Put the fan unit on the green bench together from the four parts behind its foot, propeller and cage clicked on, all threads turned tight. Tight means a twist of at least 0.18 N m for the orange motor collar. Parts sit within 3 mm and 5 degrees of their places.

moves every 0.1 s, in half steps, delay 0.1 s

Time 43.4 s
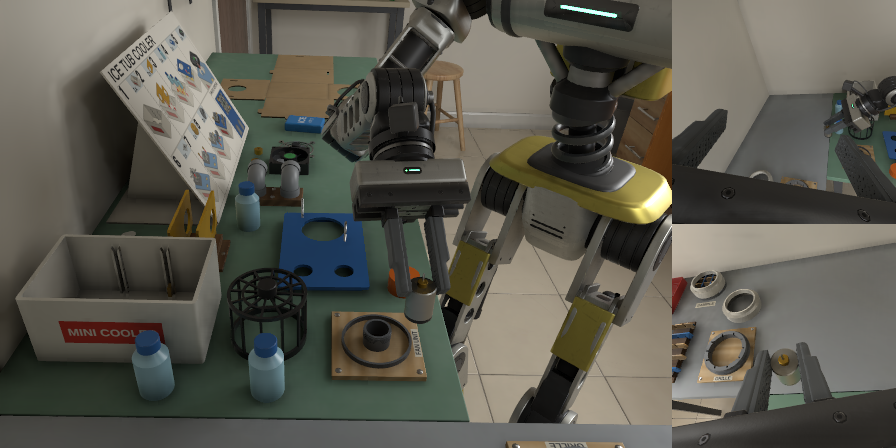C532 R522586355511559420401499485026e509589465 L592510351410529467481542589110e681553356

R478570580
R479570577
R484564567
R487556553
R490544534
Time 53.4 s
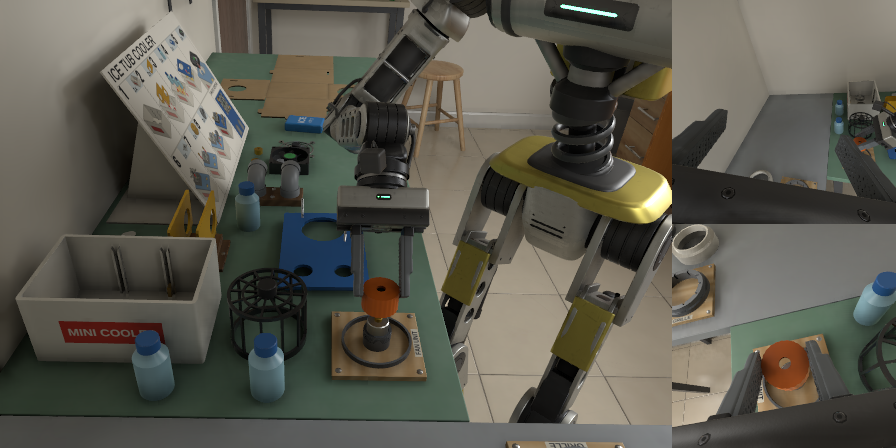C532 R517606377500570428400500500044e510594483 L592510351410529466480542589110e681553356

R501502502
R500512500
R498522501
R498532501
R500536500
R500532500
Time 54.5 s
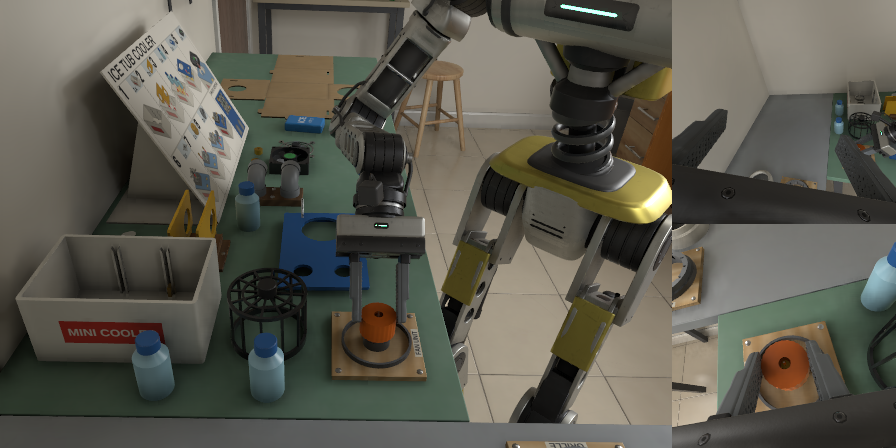C532 R517617377500570428400500500044e512596487 L592510351410529466480542589110e681553356

hold
R498500501500500500518
hold
hold
hold
R500500500509500501500
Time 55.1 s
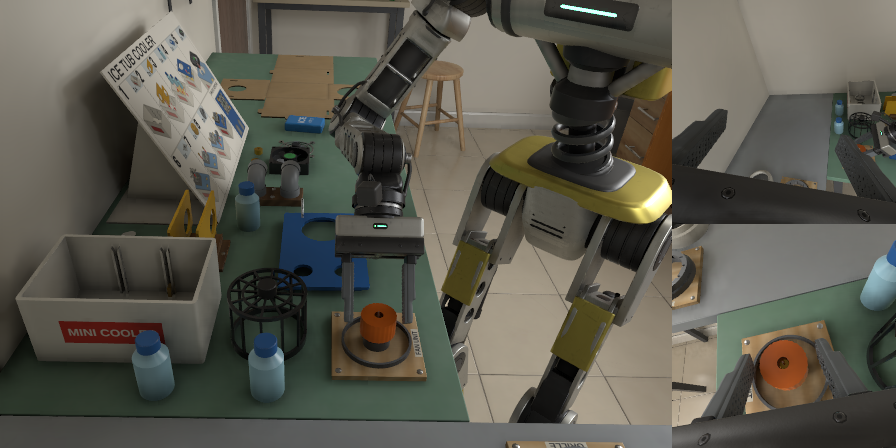C532 R517617377500570428400500500062e512596487 L592510351410529466480542589110e681553356

R501502502526500500500
R503504501548498500500
R501506504565494502500
R500506506573480505500
R503504507571460510500
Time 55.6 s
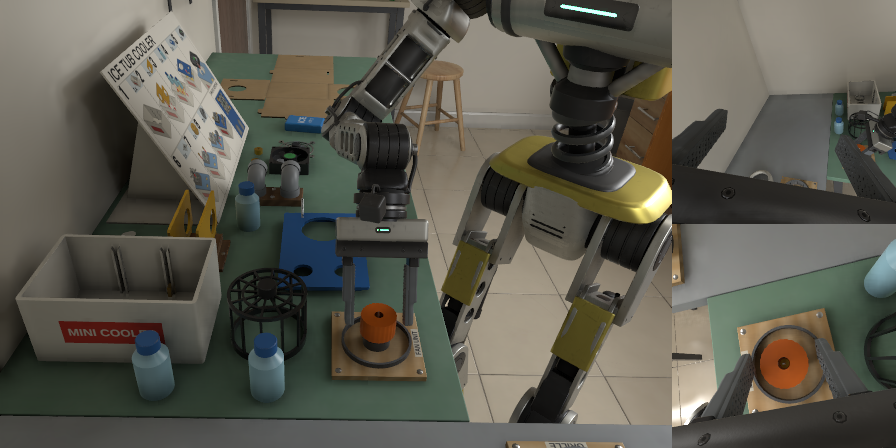C532 R517618378501591459400499496062e507588465 L592510351410529466480542589110e681553356

R501502508558448511500e481430404
R499502507543446511500
R498502505525454507500
R501500502510464503500
R501500502503478501500
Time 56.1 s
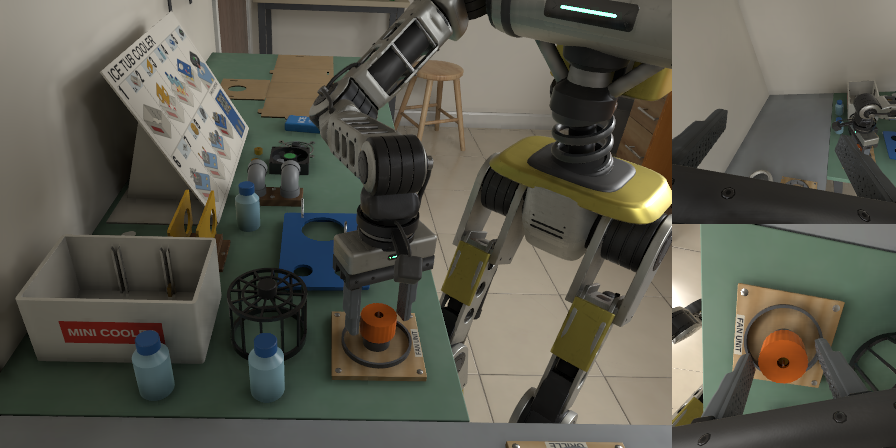C532 R517619379500600500411500454062e505576449 L592510351410529466480542589110e681553356

hold
R500500500
hold
hold
R500502500500498500487
R499502498500506500477
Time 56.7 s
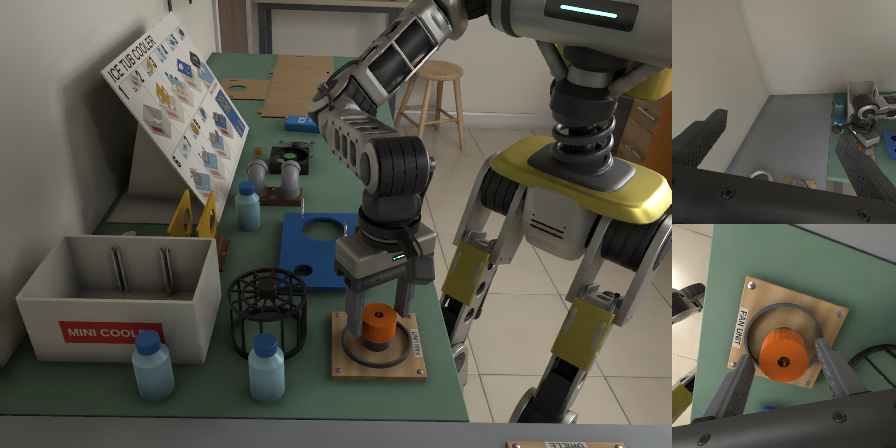C532 R517619379500600500414500448059e504576449 L592510351410529466480542589110e681553356

R499502498498544501500e498498501
R499502498498584501500e498498501
R499502498500606500500e497496499
R499502498500610500495
R499502498499610503500e502502499
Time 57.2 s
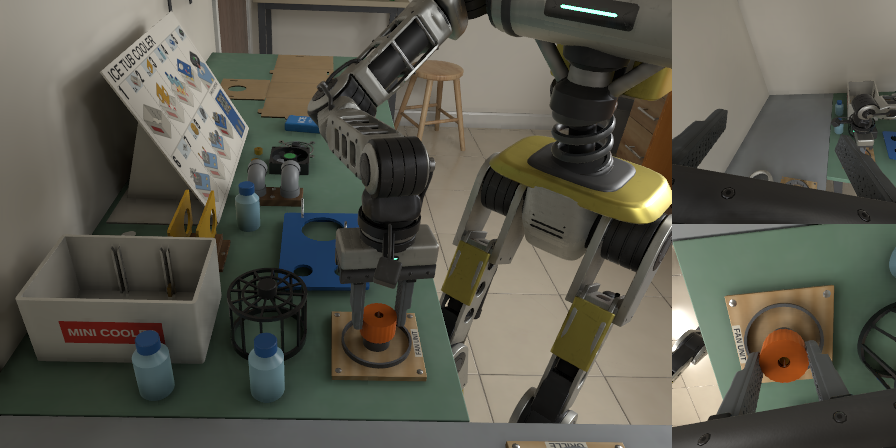C532 R517619380500600500400500506044e504576449 L592510351410529466480542589110e681553356

R499502498499610503500e497496499
R499502498501610502500e499498498
R499502498501612502500e500498500
R499502498501612502500
R499502498501610502500e500498500
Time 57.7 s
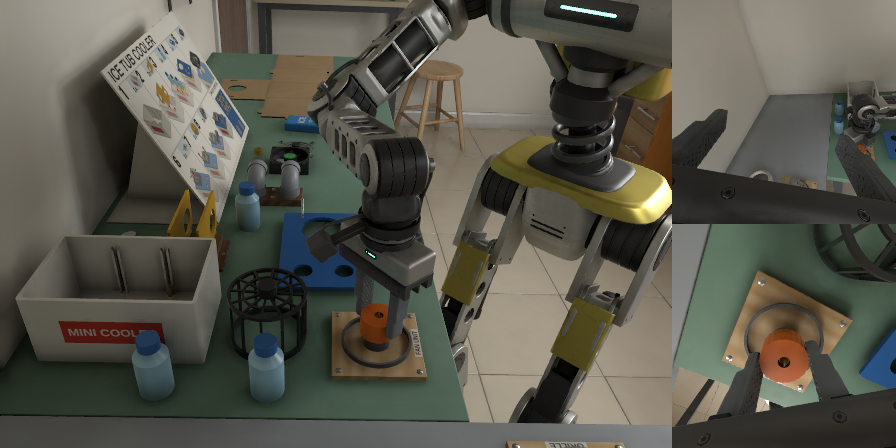C532 R517619380500600500452500588044e505576449 L592510351410529466480542589110e681553356

R499502498501610502500e499498498
R499502498501610502500e497496499
R499502498501610502500
R499502498501610502500
R499502498501610502500
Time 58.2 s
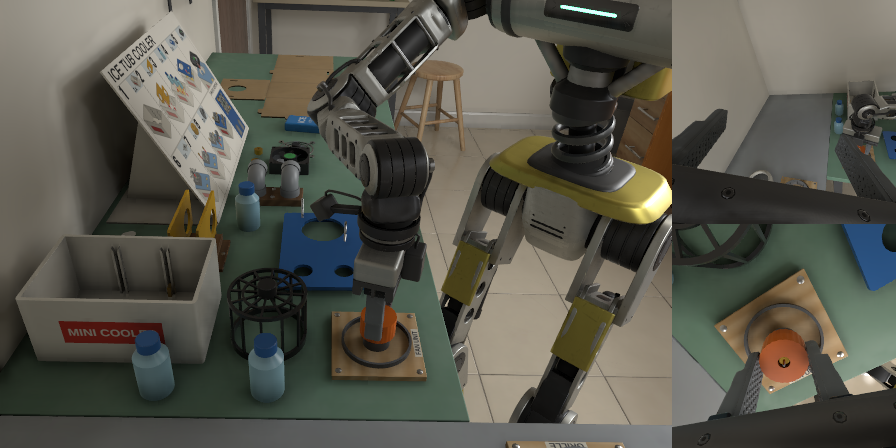C532 R517619380500600500549500587044e506577449 L592510351410529466480542589110e681553356

R499502498500604500500
R499502498500566500500
R499500498500526500500
hold
hold
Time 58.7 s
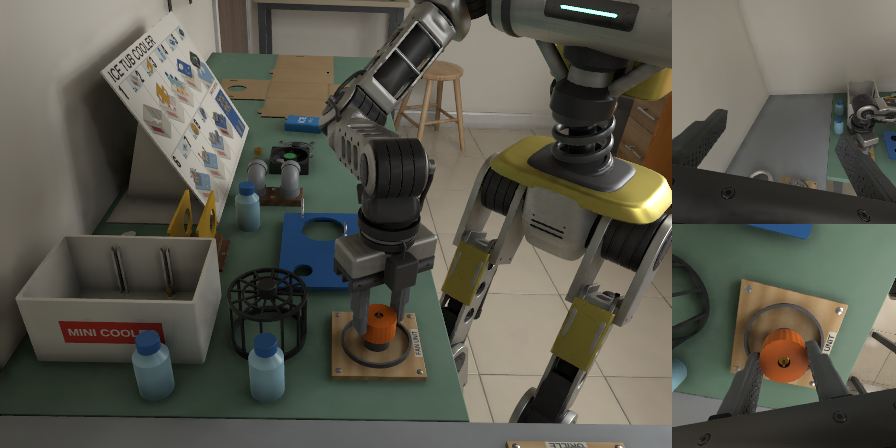C532 R517619380500600501590500545044e508580449 L592510351410529466480542589110e681553356

R499500498500498500513
R499500498500490500500
R499500498500452500500
R500500500500412500500
R500500500500392500500
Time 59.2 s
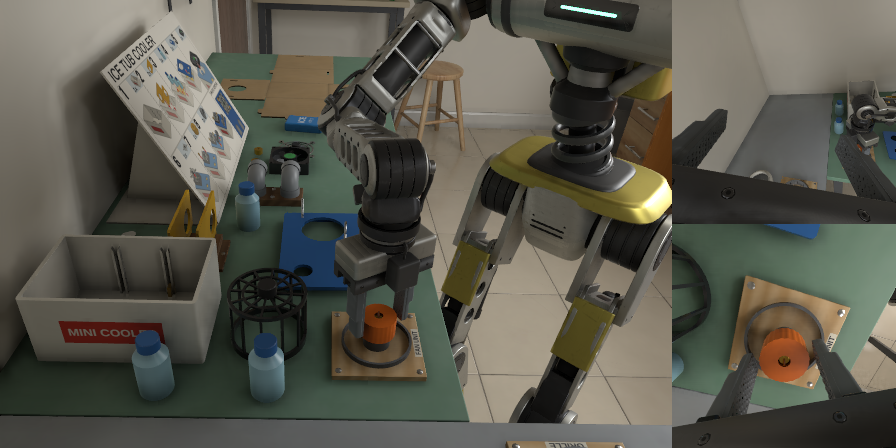C532 R517619379500600501577500564057e506578449 L592510351410529466480542589110e681553356

R500500500500388500500
R498500501500388500500
R500500500500388500500
R500500500500388500500
R500500500500388500500
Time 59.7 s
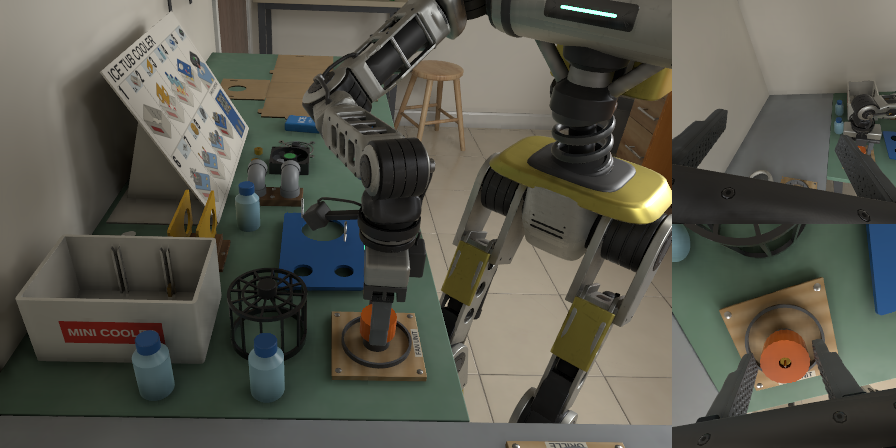C532 R517619379499600500485500599057e501571449 L592510351410529466480542589110e681553356

R500500500500388500500
R500500500500390500500e491484499
R500500500502390499500
R500500500502388499500
R500500500500388500500
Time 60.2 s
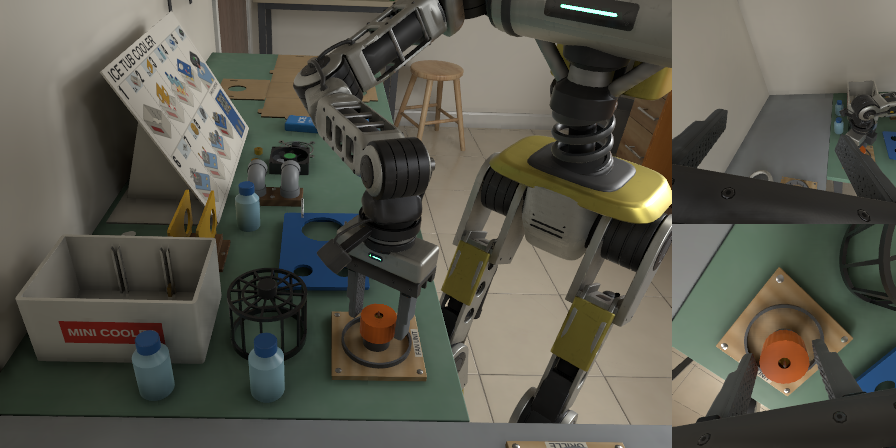C532 R517619379499600500408499539057e498566449 L592510351410529466480542589110e680553356

R500500500500388500500
R500500500499388498500
R500500500499388498500
R500500500500388500500
R500500500500388500500
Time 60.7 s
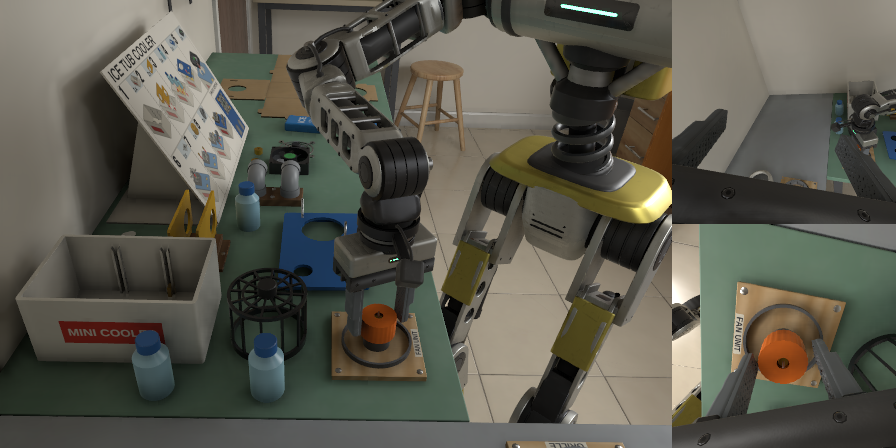C532 R517619379500600499419500441057e496560448 L592510351410529466480542589110e680553356

R500500500500388500500
R500500500500390500500
R502498499500390500500e499492496
R500500500502388499500
R500500500502388499500
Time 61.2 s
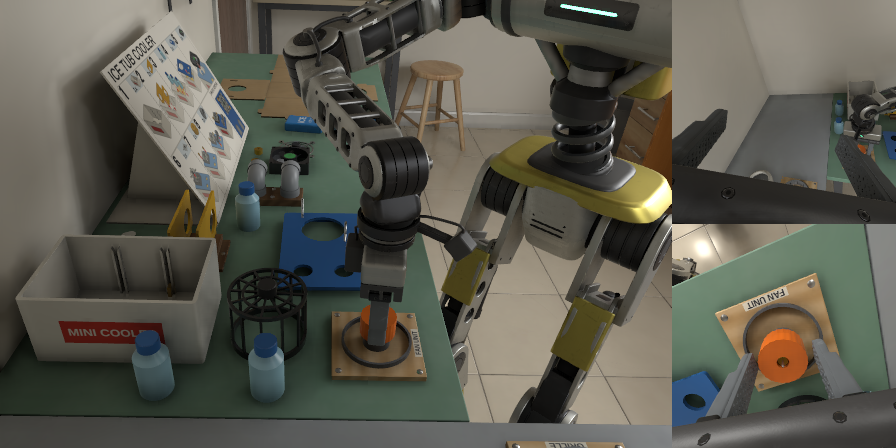C532 R517619379500600500508500400057e495557448 L592510351410529466480542589110e681553356

R500500500500388500500
R500500500500388500500
R500500500500388500500
R500498500500388500500
R501500502500396500492
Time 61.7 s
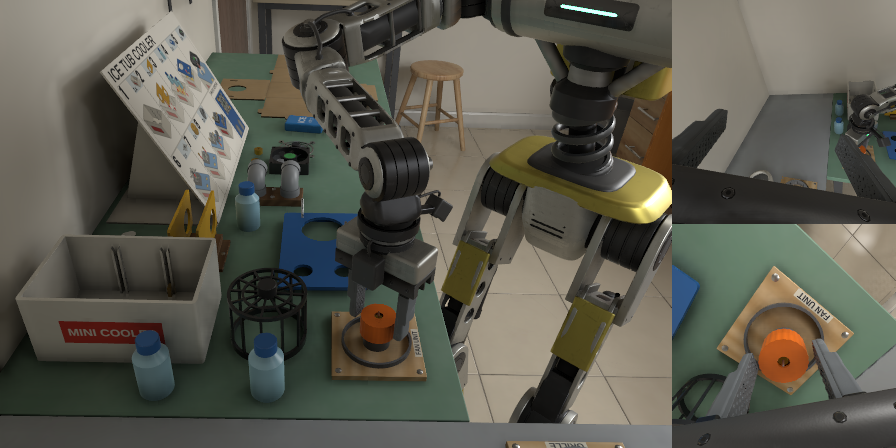C532 R517619379500600500590500456057e494553447 L592510351410529466480542589110e681553356

R500500500500434500500
R499500498500480500485
R500500500500540500500
R500500500500588500500
R500500500500610500500
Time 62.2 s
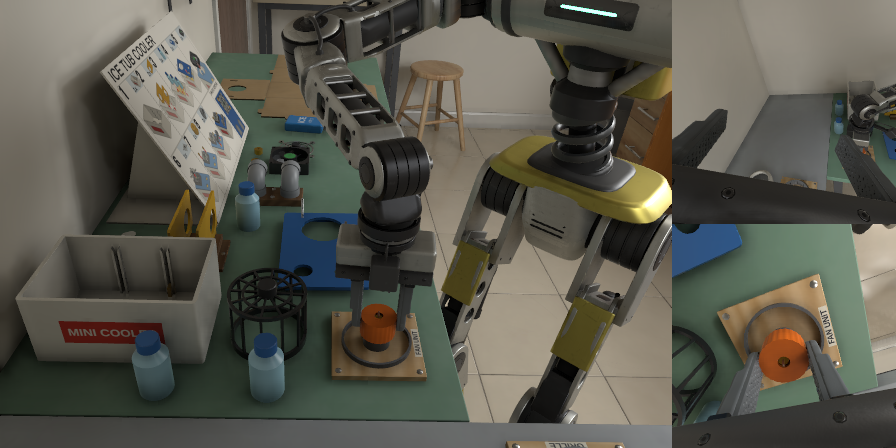C532 R517619379500600500596500473044e494553447 L592510351410529466480542589110e681553356

R500500500500614500494
R500500500500614500500
R500500500500614500500e504520505
R500500500500614500500
R499500498500614500500
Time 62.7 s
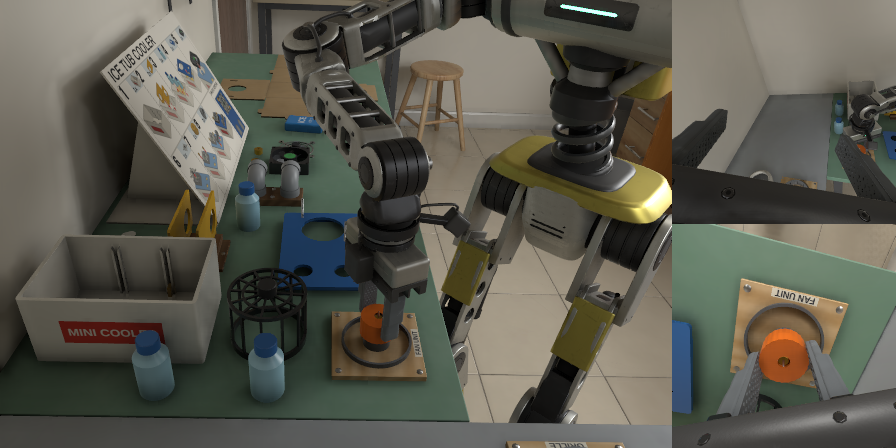C532 R517619380500600500525500403044e495557448 L592510351410529466480542589110e681553356

R499500498500612500500
R499500498498614501500
R499500498498614501500
R499500498500614500500
R499500498500614500500
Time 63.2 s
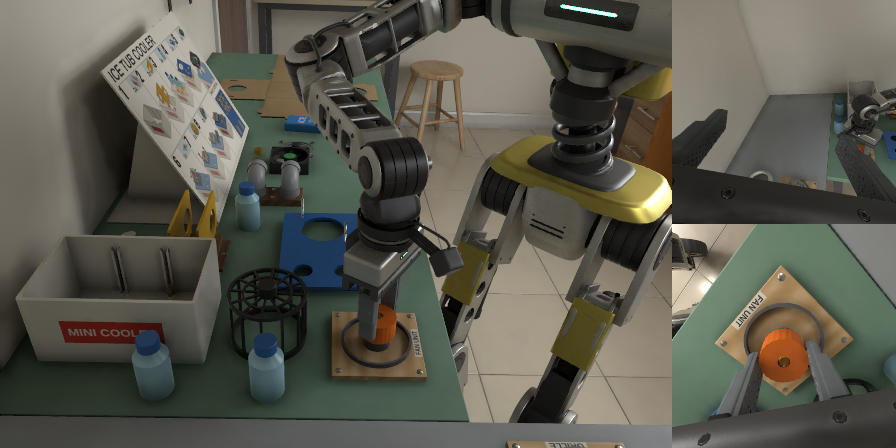C532 R517619380500600500429500429044e496561449 L592510351410529466480542589110e681553356

R499500498499614503500
R499500498501612502500
R499500498500612500500
R499500498499614503500e512526504
R499500498499614503500
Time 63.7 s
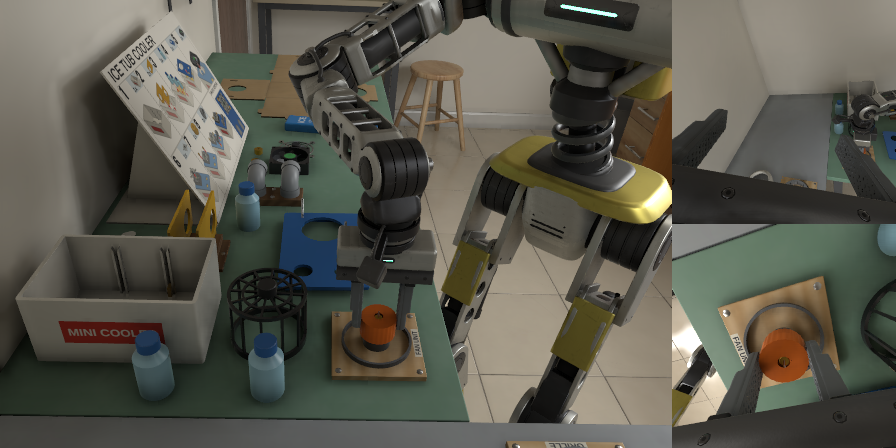C532 R517619380500600500403500525044e498566449 L592510351410529466480542589110e681553356

R499500498499614503500
R499500498501614502500
R499500498501614502500
R499500498501614502500
R499500498501612502500
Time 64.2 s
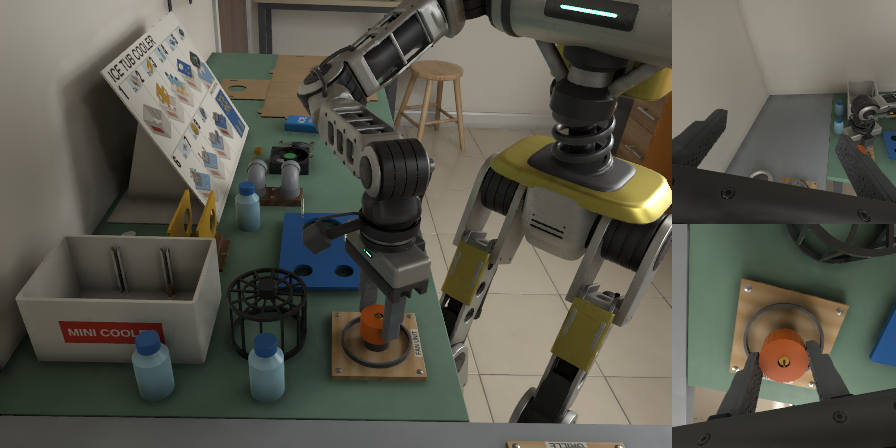C532 R517619380500600500473500596044e501572449 L592510351410529466480542589110e681553356

R499500498501612502500
R499500498501614502500
R499500498500614500500
R499500498500614500500e525528498
R499500498500606500500
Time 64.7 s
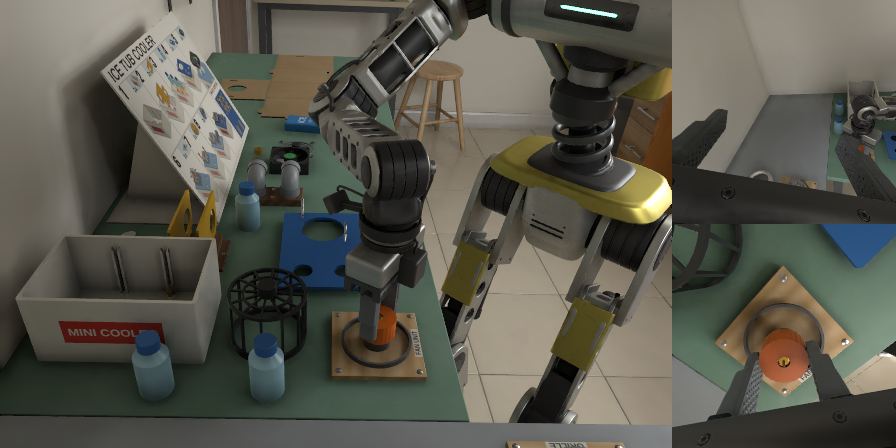C532 R517619379500600501569500572044e507578449 L592510351410529466480542589110e681553356

R500500500500568500500
hold
hold
hold
R500500500500498500512
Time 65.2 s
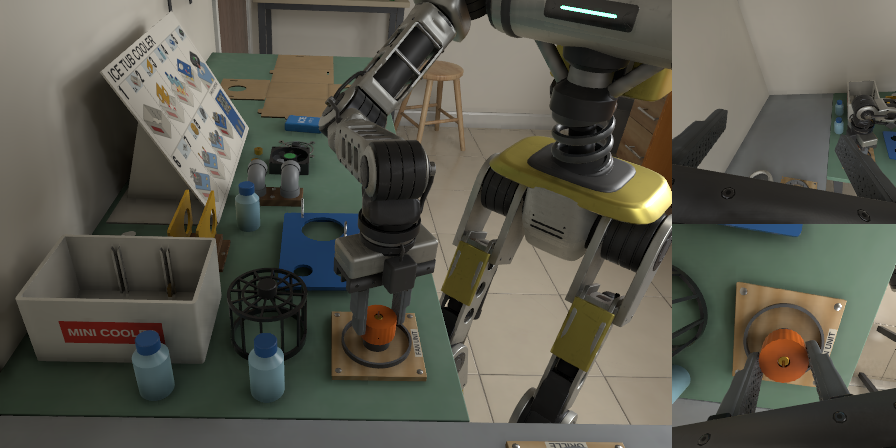C532 R517620379500600501592500539044e509580449 L592510351410529466480542589110e681553356

R500500500500490500500
R500500500500452500500
R500500500500412500500
R500500500500392500500
R500500500500388500500
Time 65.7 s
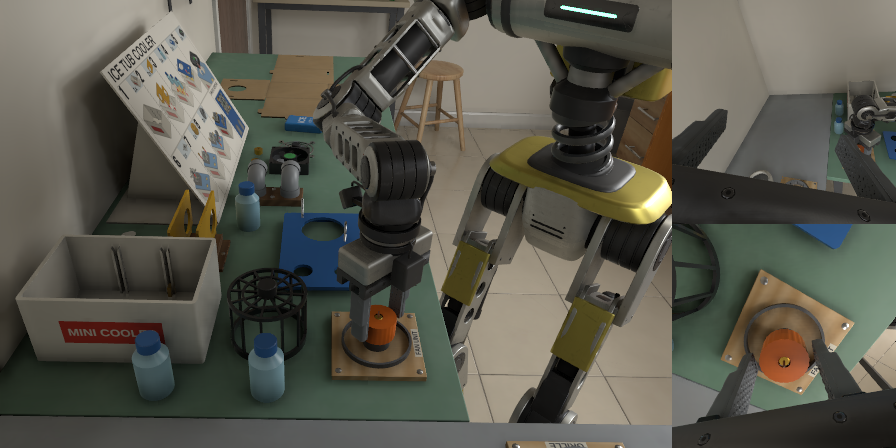C532 R517620379499600500559500581056e505576449 L592510351410529466480542589110e681553356

R500500500502388499500
R500500500502386499500
R500500500500386500500
R498500501499388498500
R500500500499388498500
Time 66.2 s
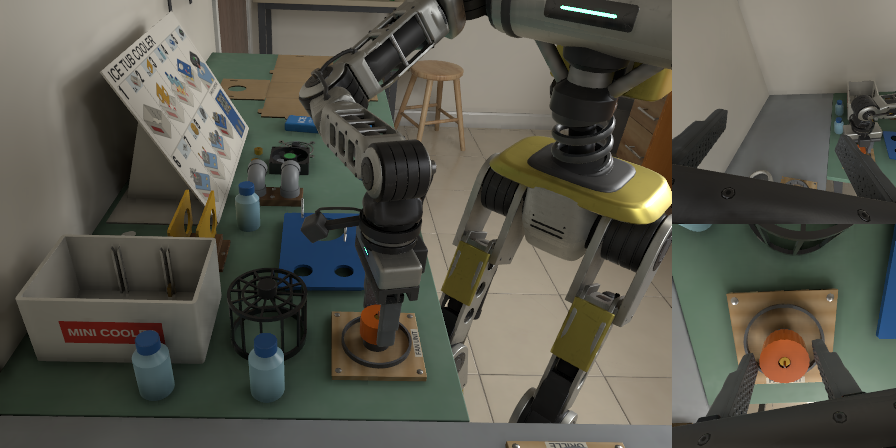C532 R517620380499600500460499592056e500570449 L592510351410529466480542589110e681553356

R499500498500388500500
R499500498500386500500e493484499
R500500500500386500500
R500500500500388500500
R500500500500388500500
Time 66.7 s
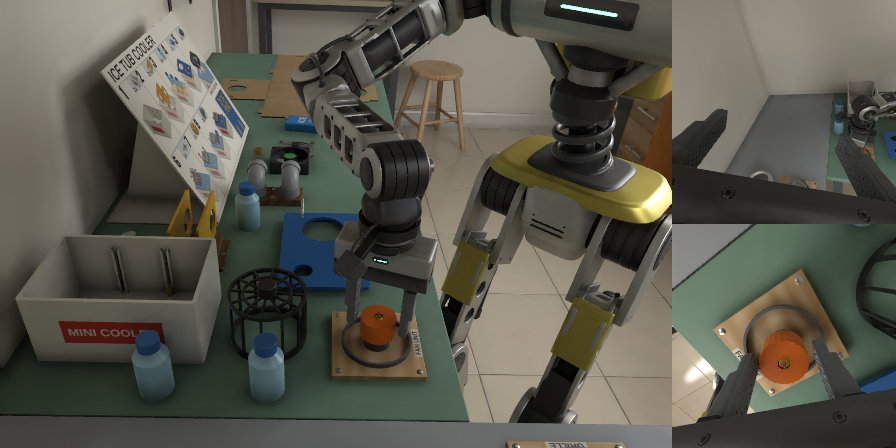C532 R517620379499600500401499513056e497565449 L592510351410529466480542589110e681553356

R500500500500388500500
R500500500502386499500
R500498500502386499500
R502500499500388500500
R500500500499388498500
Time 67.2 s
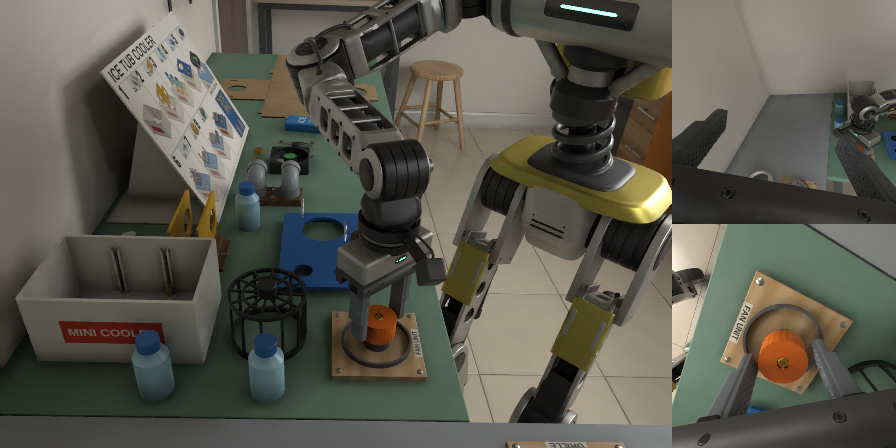C532 R517620379500600500439500421056e495560448 L592510351410529466480542589110e681553356

R500500500500386500500
R500498500500386500500
R501500502500388500500
R500500500502388499500
R500500500502388499500e500494496
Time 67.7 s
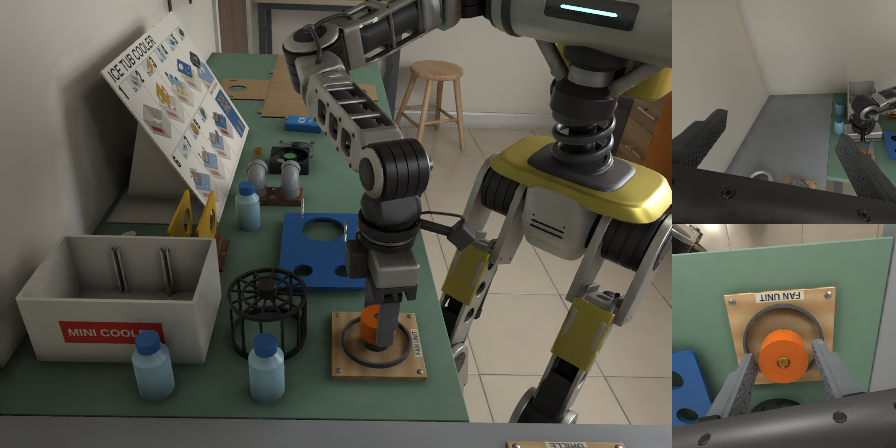C532 R517620379500600500537500407056e494555447 L592510351410529466480542589110e681553356

R500500500500386500500
R498500501500386500500
R500500500500388500500
R502500499502394499493
R500500500500432500500
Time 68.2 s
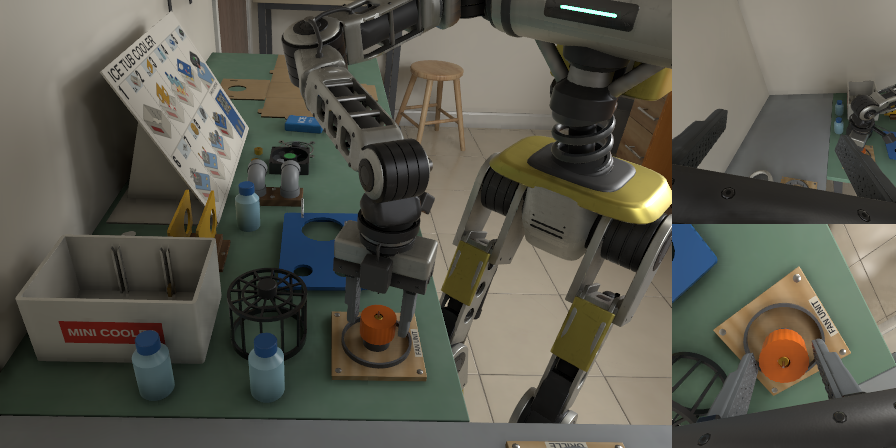C532 R517620379500600501598500483049e494553446 L592510351410529466480542589110e681553356

R498500501500480500490
R500500500500542500500
R500500500500588500500
R500500500500610500500
R500500500500614500494
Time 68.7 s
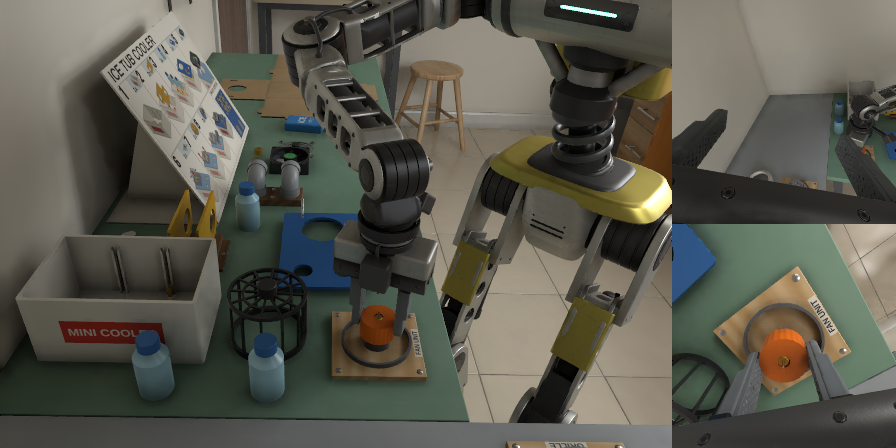C532 R517620379500600501583500445044e494554447 L592510351410529466480542589110e681553356

R500500500500614500500
R500500500500612500500
R502500499498614501500
R502500499500614500500
R502500499500614500500e506520504
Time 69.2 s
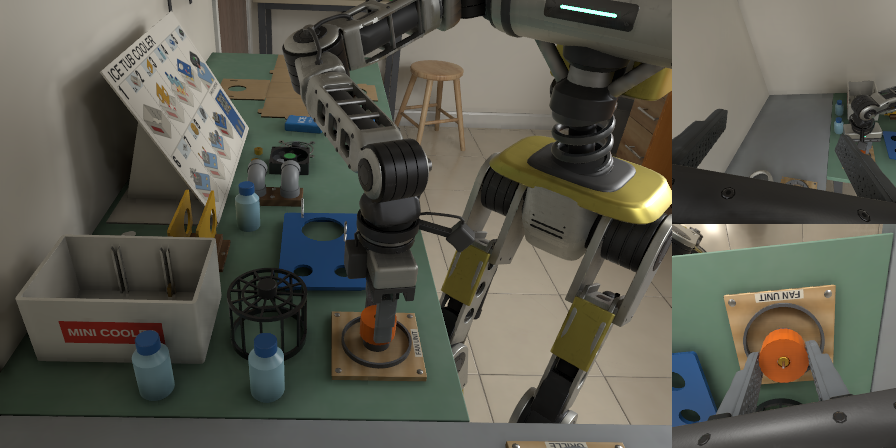C532 R517620380500600500494500400044e495557448 L592510351410529466480542589110e681553356

R501500497498614501500
R501500497500614500500
R501500497500612500500
R501500497498612501500
R501500497498614501500
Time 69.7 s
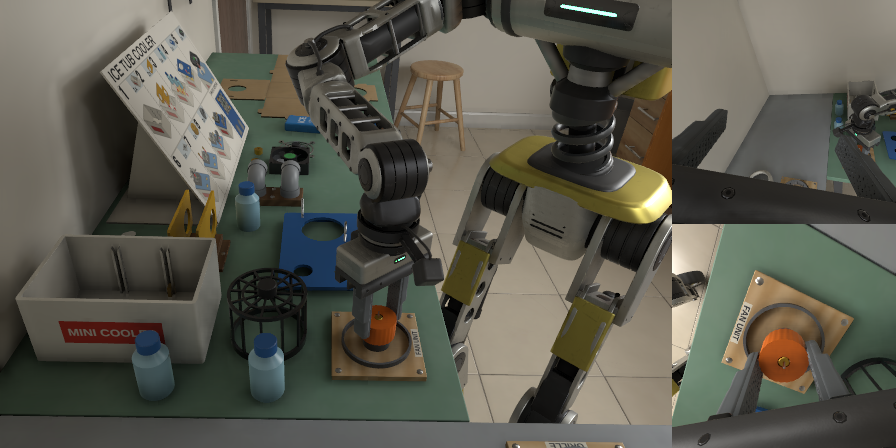C532 R517620380500600500411500454044e496562449 L592510351410529466480542589110e681553356

R499500498498614501500
R499500498499614503500
R499500496501614502500
R499500496501614502500e514524499
R499500496499612503500
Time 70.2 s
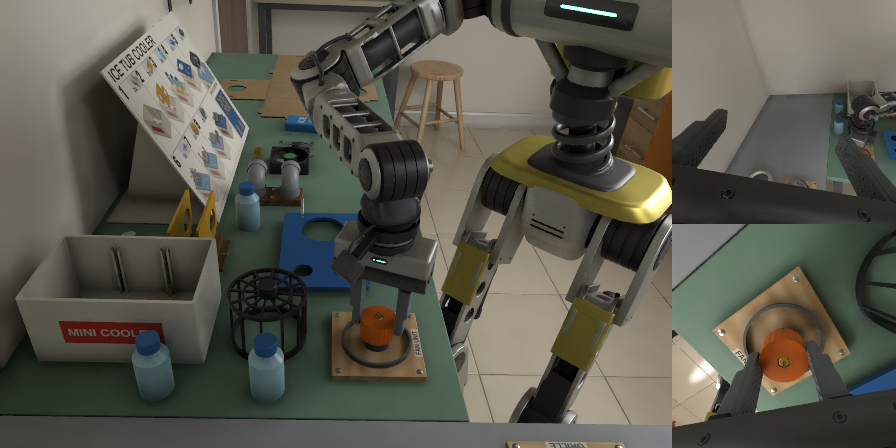C532 R517620380500600501416500554044e498567449 L592510351410529466480542589110e681553356

R499500498499612503500
R499500498499614503500
R497500499501614502500
R497500499501614502500
R497500499501614502500
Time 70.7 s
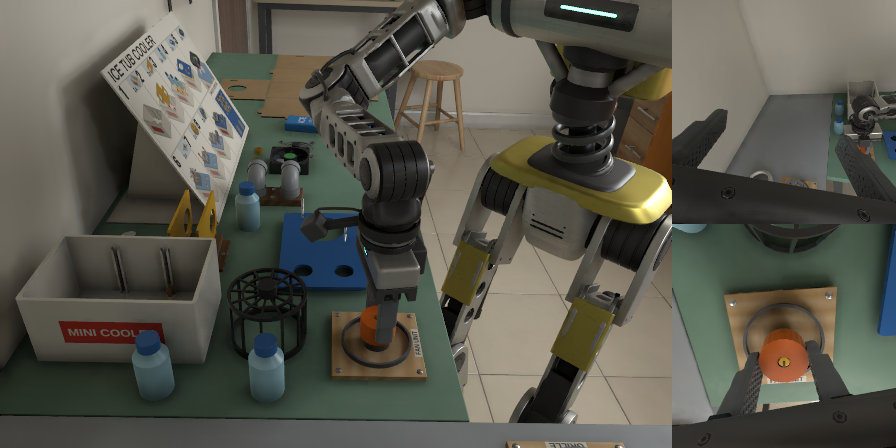C532 R517620380500600500504500600044e502573450 L593510351410529466480542589110e681553356

R497500499501614502500
R497500499501614502500e525526497
R497500499501614502500
R497500499500606500500
R498500501500568500500
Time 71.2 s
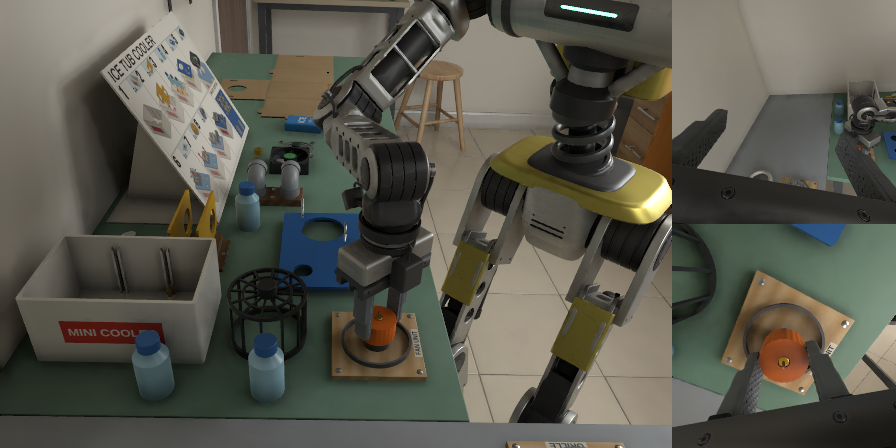C532 R517620379500600501587500549044e508579449 L592510351410529466480542589110e681553356

hold
hold
hold
R500500500500498500512
R500500500500490500500
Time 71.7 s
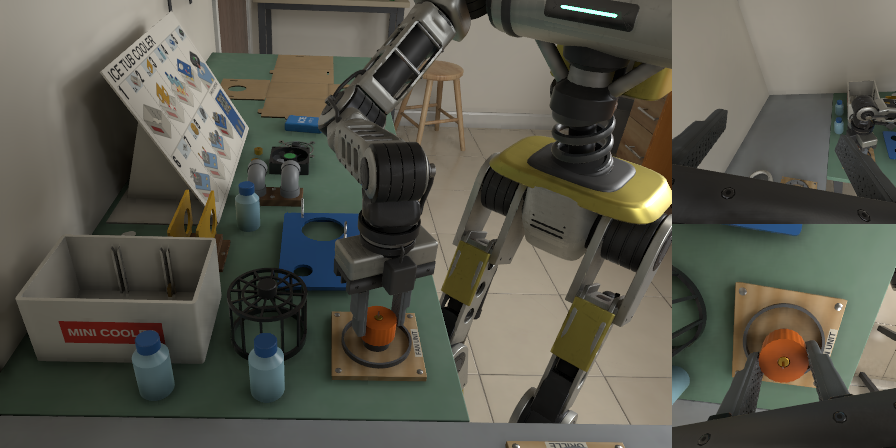C532 R517620379500600501592500539056e508580449 L592510351410529466480542589110e681553356

R500500500500456500500
R500500500500416500500
R500500500502396499500
R500500500502394499500
R500500500500394500500
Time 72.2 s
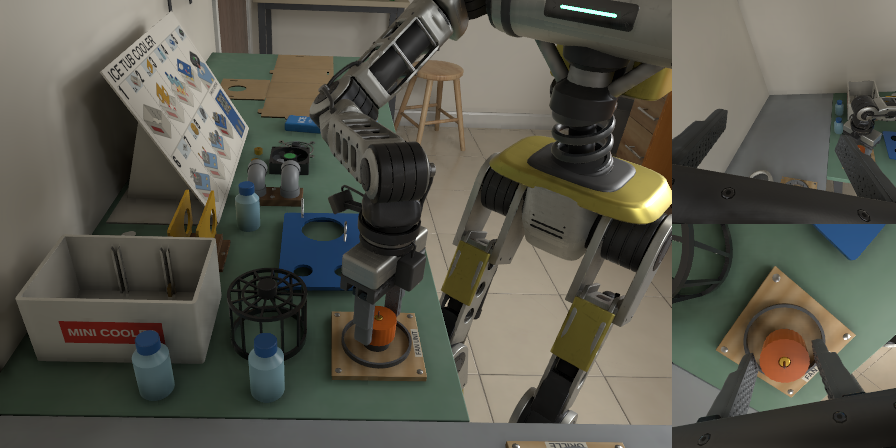C532 R517620379499600501545499589056e504575449 L592510351410529466480542589110e681553356

R500500500499394498500
R500500500500394500500
R500500500500394500500
R502500499500392500500
R500498500500394500500
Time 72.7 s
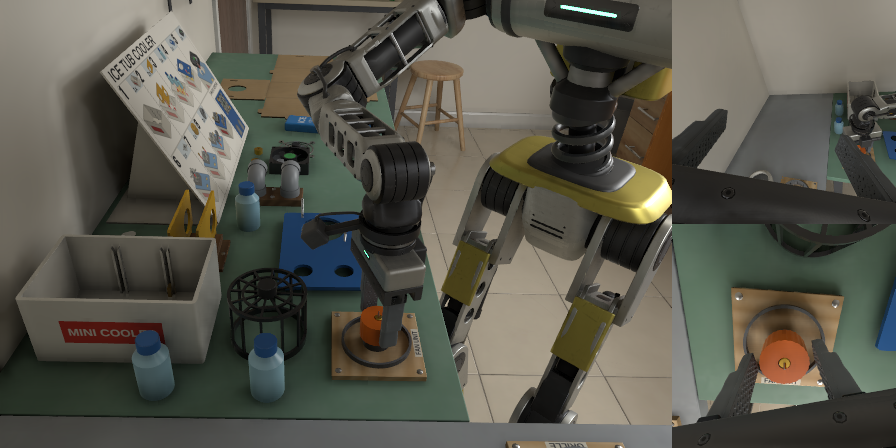C532 R517620379499600500451499587056e500569449 L592510351410529466480542589110e681553356

R500500500500394500500e491486499
R499500498500394500500
R500500500502392499500
R498498501502394499500
R500500500499394498500
